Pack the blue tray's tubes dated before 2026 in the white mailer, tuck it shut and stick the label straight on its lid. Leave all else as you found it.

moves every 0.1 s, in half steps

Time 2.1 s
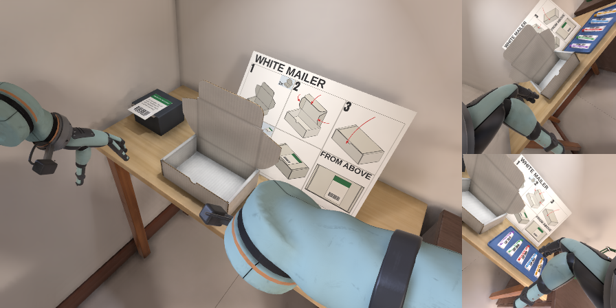C544 R527596302500600500566500575081t513490603i518589604m503590605e563532234 L441610349500600500433500425080t513510603i518411604m503411605e359582304

R499496497 L499496497
R499490497 L499490497e497488501
R500478496e490472494 L500478496e496466500
R499462494503500499500e480450490 L499462494503500499500e494446498
R497450493e477442488 L497450493e494432498
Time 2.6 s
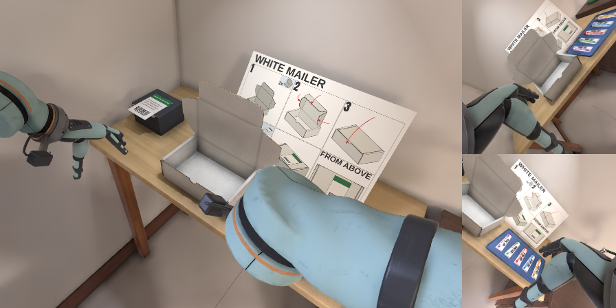C544 R526590302500600501566499575081t513490603i518589604m503590605e561525232 L441604349500600501433501425080t513510603i518411604m503411605e358575303

R497448493e481448488 L497448493e497436501
R499450497500500500500e483450489 L501448498e500438504
R503458499e485454493 L503456499e499440502
R503460499e485456493 L501458498e497442501
R501462498e487458494 L499462497e498444499
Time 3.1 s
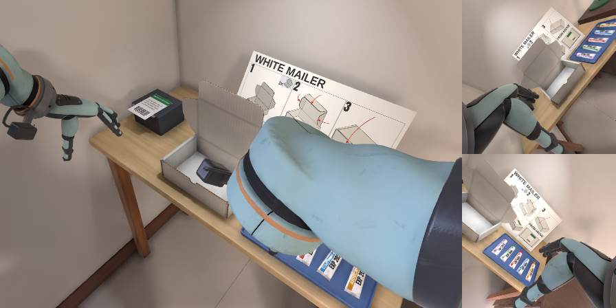C544 R526578302500600501566499575081t513490603i518589604m503590605e556511229 L441592349500600501433501425080t513510603i518411604m503411605e357558303

R500462496e487458494 L499460497e500444500
R500460496e487458494 L501458498e501444503
R501460498e488460497 L501460498e502446501
R503464499e487460499 L501462498500500500500e502444501
R501476498499500502500e487464501 L499472497e502446501
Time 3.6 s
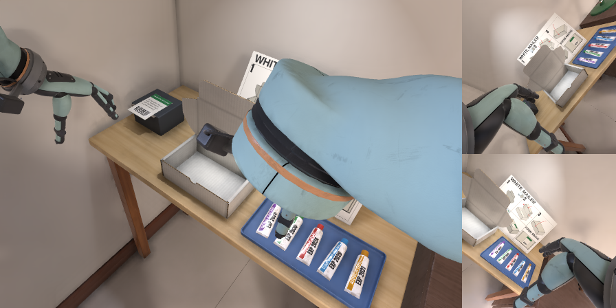C544 R526568302500600500566500575081t513490603i518589604m503590605e553499227 L441582349500600501433501425080t513510603i518411604m503411605e357543303

R501490498e491480504 L499488497499500502500
hold
hold
hold
hold
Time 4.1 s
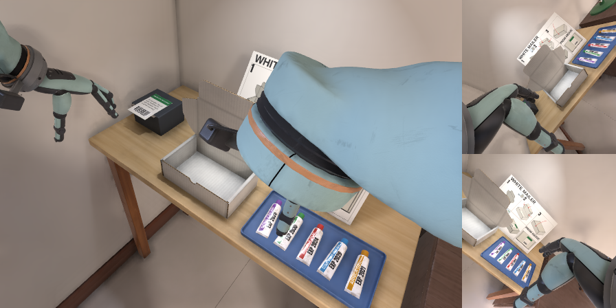C544 R527568302500600500567500575081t513490603i518589604m503590605e552496227 L441582349499600500433500425080t513510603i518411604m503411605e357538304

Rt500501501i500499501m500498500 L512494489504510498500t500499501i500501501m500502500
Rt500507501i500493501m500493500 L526494481510522495500t500493501i500507501m500507500
Rt500511501i500488501m500488500 L540494474515532495500t500489501i500512501m500512500
Rt500514501i500490500m500488500 L550496470518540495500t500486501i500510500m500512500
Rt500512500i500494499m500488500 L555498469519544493500t500488500i500506499m500512500
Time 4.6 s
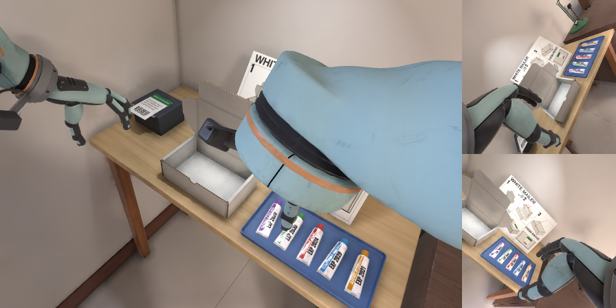C544 R527568302500600500567500575061t513503605i518576606m503577605e552496227 L451581344505599512416510447061t513497605i518424606m503423605e359539305

Rt500511500i500493499m500488500 L556498467520546491500t500489500i500507499m500512500
Rt500511500i500490500m500489500 L555496466521546492500t500488500i500510500m500512500
Rt500505500i500490500m500495500 L555496466521546492500t500488500i500511500m500512500e518510521
Rt500504500i500496500m500496500 L554496468520546491500t500491500i500511500m500505500e523518524
Rm500498500e498502503 L550496470517542492500t500497500i500506500m500505500e524526522
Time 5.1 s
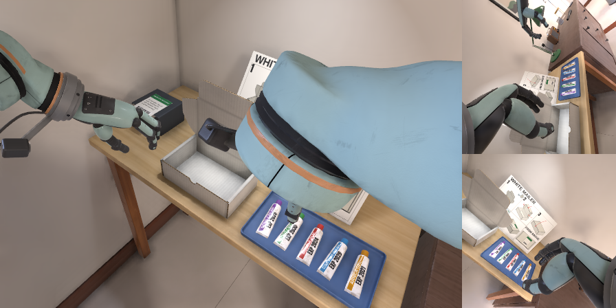C544 R526568302500600500567500575039t513514605i518565606m504565605e552496227 L467581337519595526403522491030t513482605i518439606m504439605e364541311

Rt500510499i500494499m500495499 L539498475513534494500t500501500i500502500m500501500
Rt500501500i500498500m500499500 L528496482509524496500t500495499i500504499m500504499
L514496490505512496500t500498500i500502500m500501500
Lt500496499i500504499m500502499
Rm500501500 L500496496500500500500t500501500i500499500m500499500
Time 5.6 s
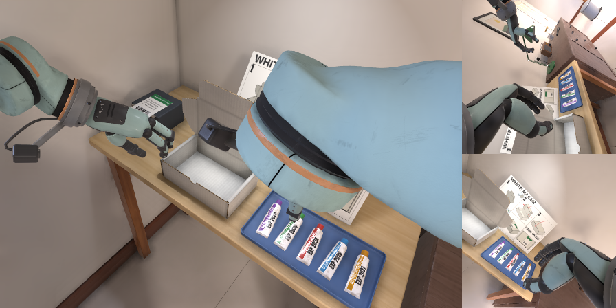C544 R527568302500600500567500575035t513516605i518563606m504563605e551496227 L472581334526592528403525506023t513479604i518443605m504442605e367545313

Lt500501500i500499500
hold
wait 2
R500496496
R500494493 L499494494
hold
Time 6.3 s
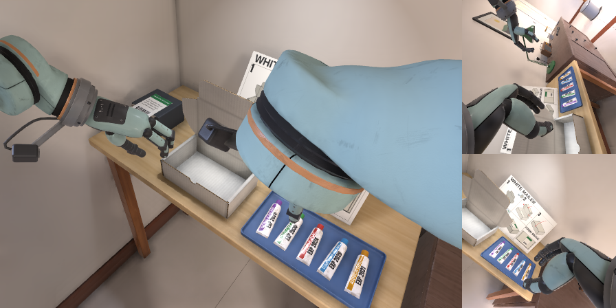C544 R527567302500600500566500575036t513515605i518563606m503564605e552496227 L472581334525593528403525506026t513480604i518442605m504441605e367545314

hold
hold
hold
Le501546498
Le510600495
Le523620491
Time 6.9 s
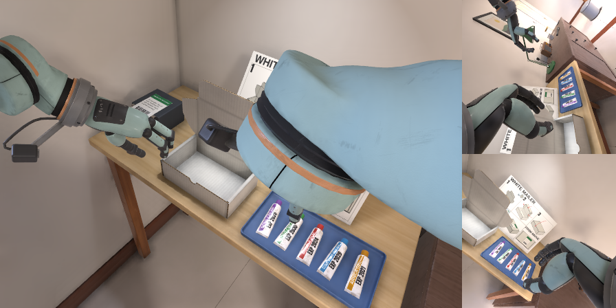C544 R527567302500600500567500575036t513515605i518563606m503564605e552496227 L472581334526593528403525506026t513480604i518441605m504441605e368556313

Lm500501500e535618486
Le548612483
Le559606481
Le569598477
Le577590476
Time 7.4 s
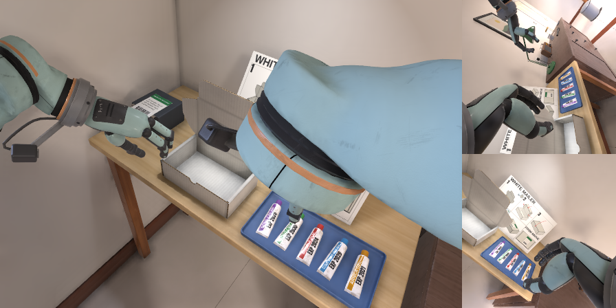C544 R527567302500600500567500575036t513515605i518563606m503564605e552496227 L472581334526593528403525506026t513480604i518441605m504442605e381586308

Le587580475
Le594570472
Le599558471
Le596544471
Le563522483
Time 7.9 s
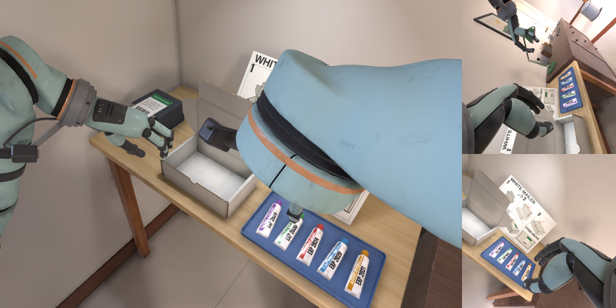C544 R527567302500600500567500575036t513515605i518563606m503564605e552495227 L472581334526592528403525506026t513480604i518441605m504442605e407605299

hold
L499494497
hold
hold
hold
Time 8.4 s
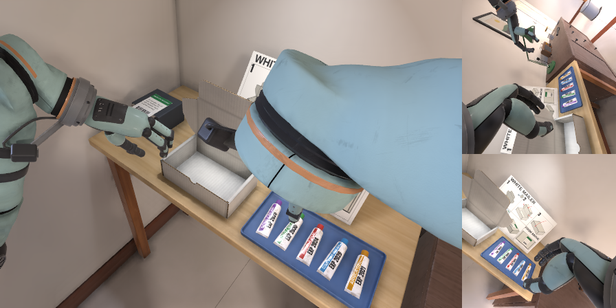C544 R526567302500600500567500575036t513515605i518563606m503564605e551495227 L472581334525593528403525506026t513480604i518441605m504442605e409605299

R493502496500500504500
R481514493498498515500
R463524491495498527500e517524504
R446532487491498540500e517530506
R429534485492498554500e525542506
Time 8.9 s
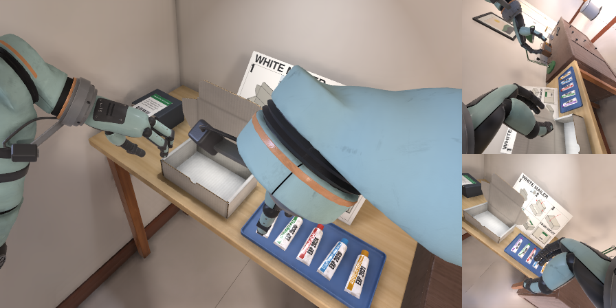C544 R516574300475597495563520575036t513515605i518563606m503564605e554500228 L472581334525593528403525506026t513480604i518441605m504442605e409605299

R411530484491500566500e533556504
R400518482491502577500e537566502
R394498485491508592500e539576499
R396472493492516602500e538584496
R411444503490526610500e540598490
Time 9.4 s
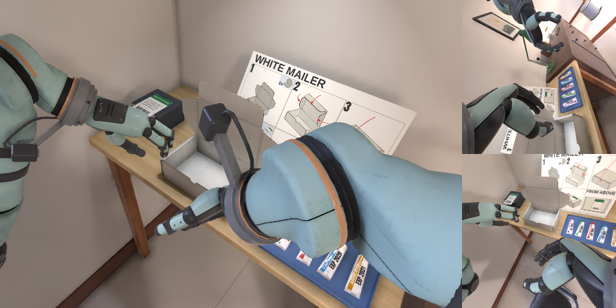C544 R485572297412547494531568567036t513515605i518563606m503564605e563518229 L472581334525593528403525506026t513480604i518441605m504442605e409605299

R435418516487536617500e536604485
R469398530486544623500e534610477
R511390542482554626500e523614475
R557400553474560626500e518616469
R603424558467566623500
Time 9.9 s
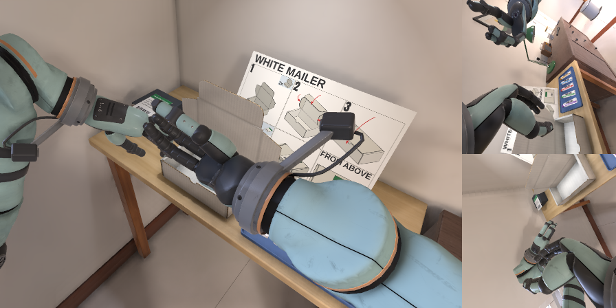C544 R488542311428444542468579551036t513515605i518563606m503564605e571544223 L472581334525593528403525506026t513480604i518441605m504442605e409605299

R642468557457570620500
R666516544449572617500e497612453
R675566523441572612500e491610447
R666614496434568605500e484604443
R642648467429562597500e478596438
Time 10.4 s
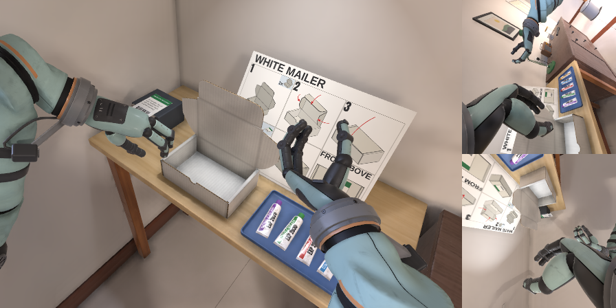C544 R536559319535464587430551550036t513515605i518563606m503564605e570572209 L473581334525593528403525506026t513480604i518441605m504442605e409605299

R612664439427554589500e473586438
R582666415428546584500e471576437
R561652401431542579500e468568439
R550628395437540576500e467558444
R547600392446538574500e468548446
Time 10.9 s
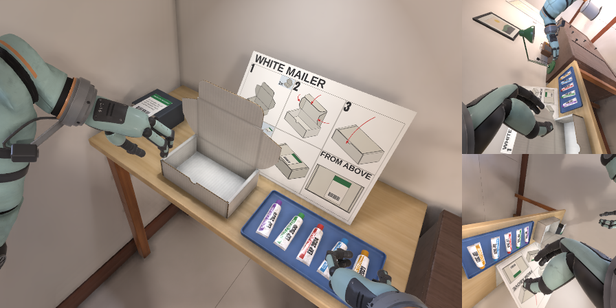C544 R556600297560549563421528554036t513515605i518563606m503564605e563592191 L472581334525593528403525506026t513480604i518441605m504442605e409605299

R541576394455536571500e467540451
R534558398462532564500e470532455
R524546406468526553500e474526460
R515534417474522545500e477522466
R511522431479518537500e479516473
